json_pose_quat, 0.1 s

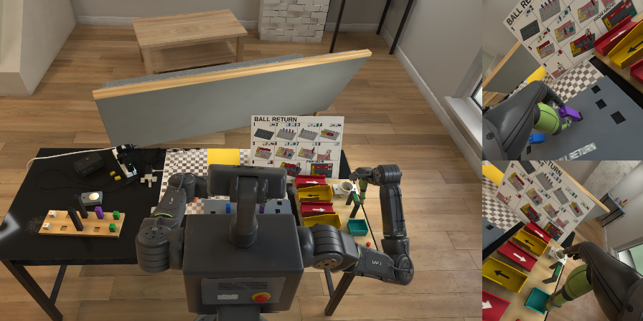R 403 -473 222, -2 0 -100, 100 1 -2, 96, tips 15 -12 123, 21 106 124, 4 106 125, -13 107 122, -28 104 102. L 453 -125 92, 0 1 -100, -100 -1 0, 7, tips 15 -31 124, 15 -60 126, 6 -45 63, -10 -43 56, -22 -42 51. Base. Camera -448 56 1247, 70 -6 -71, -4 -100 5
{"right": {"position": [0.403, -0.473, 0.222], "rotation": [0.008, -0.704, -0.710, 0.005], "gripper": 0.096, "thumb": [0.015, -0.012, 0.123], "index": [0.021, 0.106, 0.124], "middle": [0.004, 0.106, 0.125], "ring": [-0.013, 0.107, 0.122], "little": [-0.028, 0.104, 0.102]}, "left": {"position": [0.453, -0.125, 0.092], "rotation": [0.003, -0.709, 0.705, 0.002], "gripper": 0.007, "thumb": [0.015, -0.031, 0.124], "index": [0.015, -0.060, 0.126], "middle": [0.006, -0.045, 0.063], "ring": [-0.010, -0.043, 0.056], "little": [-0.022, -0.042, 0.051]}, "base": [0.000, 0.000, 0.000]}

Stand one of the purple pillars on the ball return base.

{"right": {"rotation": [0.007, -0.704, -0.710, 0.005]}, "left": {"position": [0.454, -0.125, 0.089], "gripper": 0.000, "thumb": [0.017, -0.046, 0.120], "index": [0.019, -0.046, 0.121], "little": [-0.021, -0.042, 0.051]}}
